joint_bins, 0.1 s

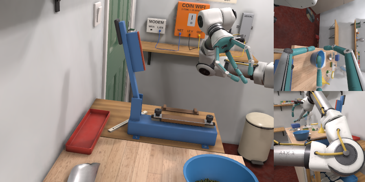R joints 94 25 -36 124 132 -76 26, 333 129 251, -51 72 -48, 32 67 67, 34, tips 0 -23 199, 21 11 200, -21 11 200. Torso joints 168. Camera 439 1080 545, 23 -89 -39, -96 -28 8

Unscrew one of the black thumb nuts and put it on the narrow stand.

141 128 116 129 126 131 108 49 128 128 128 128 128 128 128 128 128 128
